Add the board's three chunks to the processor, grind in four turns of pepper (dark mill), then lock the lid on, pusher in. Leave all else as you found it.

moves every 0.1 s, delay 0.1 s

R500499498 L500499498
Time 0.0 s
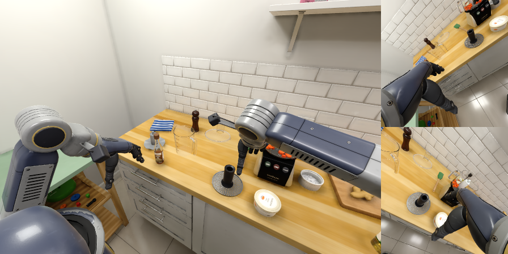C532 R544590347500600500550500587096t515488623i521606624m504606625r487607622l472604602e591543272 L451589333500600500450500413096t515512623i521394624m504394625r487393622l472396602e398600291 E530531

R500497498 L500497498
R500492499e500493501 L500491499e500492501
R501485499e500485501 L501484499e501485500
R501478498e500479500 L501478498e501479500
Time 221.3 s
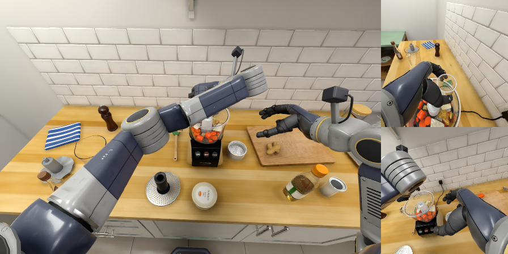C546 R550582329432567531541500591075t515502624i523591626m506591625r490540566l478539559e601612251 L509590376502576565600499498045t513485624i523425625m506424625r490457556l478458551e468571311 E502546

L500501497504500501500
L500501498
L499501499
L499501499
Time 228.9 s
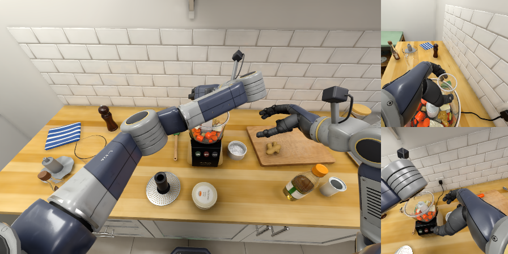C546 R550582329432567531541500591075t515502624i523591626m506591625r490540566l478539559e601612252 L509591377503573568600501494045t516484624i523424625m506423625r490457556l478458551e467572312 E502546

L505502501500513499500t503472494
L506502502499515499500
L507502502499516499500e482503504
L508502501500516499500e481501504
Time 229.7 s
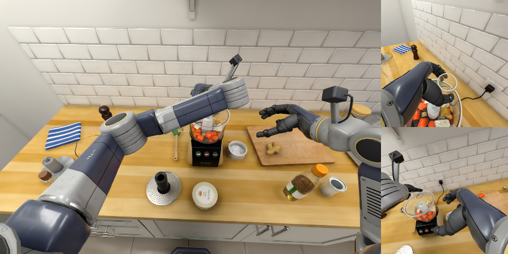C546 R559583331432567531541499591075t515502624i523591626m506591625r490540566l478539559e611613254 L522593380529573561590502456045t518484625i523424625m506424624r490457556l478458551e462577316 E502546

L508501499500511499500t499472493
hold
hold
hold
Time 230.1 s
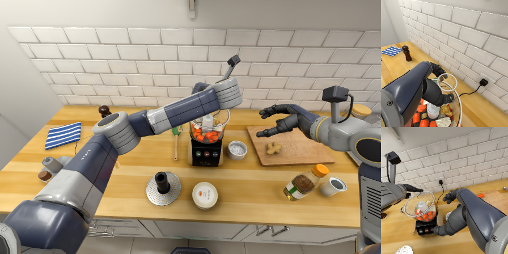C546 R559583331433567531541499591075t515502624i523591626m506591625r490540566l478539559e611613254 L523593380536573558585501447045t517484625i523424625m505424624r490457556l478458551e457578317 E502546

hold
Lt498472493m501516496
hold
hold
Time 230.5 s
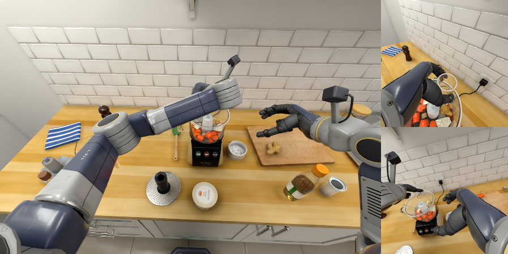C546 R559583331433567531541499591075t515502624i523591626m506591625r490540566l478539559e611613254 L523593380536573558585501447045t517484625i523424625m506423624r490457556l478458551e457578317 E502546

hold
hold
Lt497472493
hold
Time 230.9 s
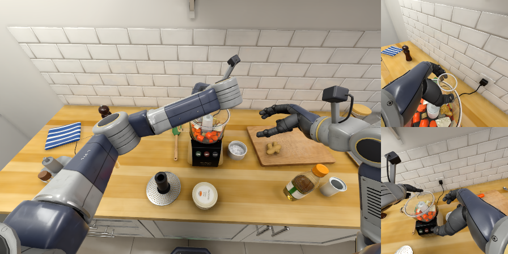C546 R559583331433567531541499591075t515502624i523591626m506591625r490540566l478539559e611613254 L523593380536573558585501447045t517484625i523424625m506423624r490457556l478458551e457578317 E502546

L506501498500504500500
L506501498500505500500
L506501499500506499500
L507501498t495472493
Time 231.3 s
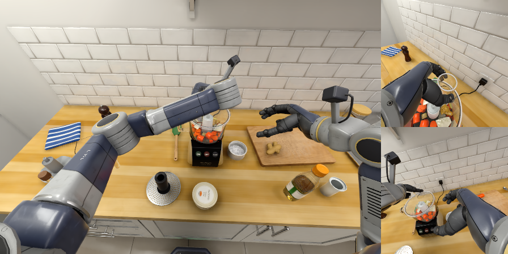C546 R559583331433567531541499591075t515502624i523591626m506591625r490540566l478539559e611613253 L523593380537573557584501445045t517484625i523424625m506423624r490457556l478458551e456578317 E502546

L507501498500505500500
hold
hold
hold
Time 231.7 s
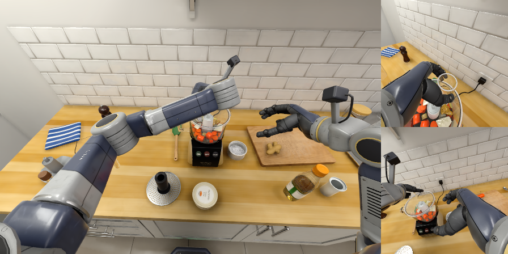C546 R559583331433567531541499591075t515502624i523591626m506591625r490540566l478539559e611613253 L524593380538573557582502443046t517484625i523424625m506423624r490457556l478458551e456578317 E502546

hold
Lt493471493m500515497
hold
hold
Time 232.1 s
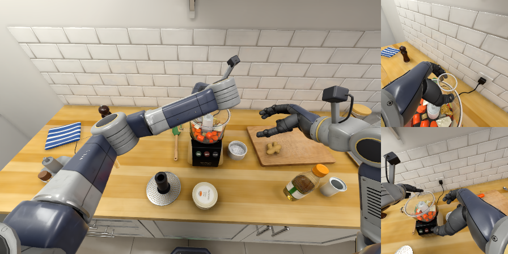C546 R559583331433567531541499591075t515502624i523591626m506591625r490540566l478539559e611613254 L524592380538573557583502444046t517484625i523424625m506423624r490457556l478458551e456578317 E502546

hold
hold
hold
Lt492472493i500516497
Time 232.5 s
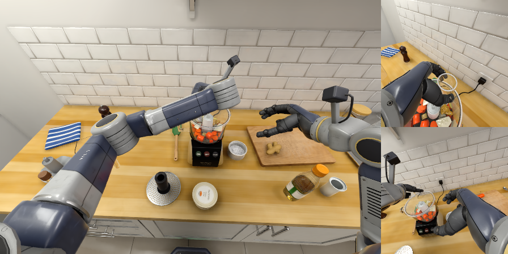C546 R559583331433567531541499591075t515502624i523591626m506591625r490540566l478539559e611613254 L524592380538573557583501444046t517484625i523424625m506423624r490457556l478458551e456578317 E502546

hold
hold
hold
hold
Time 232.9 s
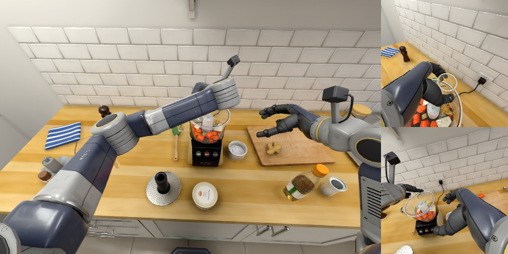C546 R559583331433567531541499591075t515502624i523591626m506591625r490540566l478539559e611613253 L524592380538573557583501444045t517484625i524424625m506423624r490457556l478458551e456578317 E502546

Lt491471492m501515497
hold
hold
hold
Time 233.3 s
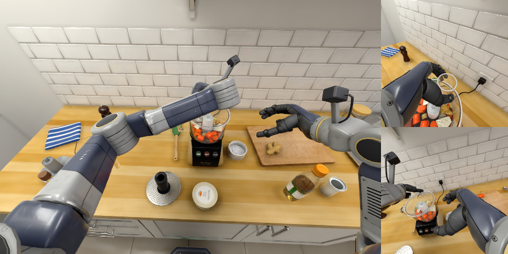C546 R559583331433567531541499591075t515502624i523591626m506591625r490540566l478539559e611613253 L524592380538573557583501444046t517484625i524424625m506423624r490457556l478458551e456578317 E502546

hold
hold
hold
hold
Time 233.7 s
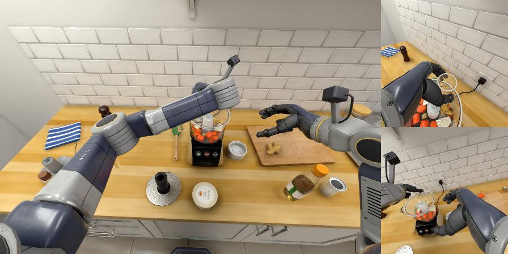C546 R559583331433567531541499591075t515502624i523591626m506591625r490540566l478539559e611613253 L524592380538573557583501444046t517484625i524424625m506423624r490457556l478458551e456578317 E502546

Lt490472492
hold
hold
hold
